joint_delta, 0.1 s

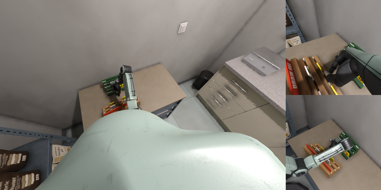R joints 7 24 85 33 -107 -29, 579 67 136, -47 14 -87, 70 67 -27, 0, tips 24 35 149, 27 55 143, 7 43 87, -12 40 81. Torso joints 786. Camera 92 -21 889, 46 -15 -87, -31 -95 0

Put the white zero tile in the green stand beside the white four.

R486551426486484410500t501502499i500497499m500500500r500500500
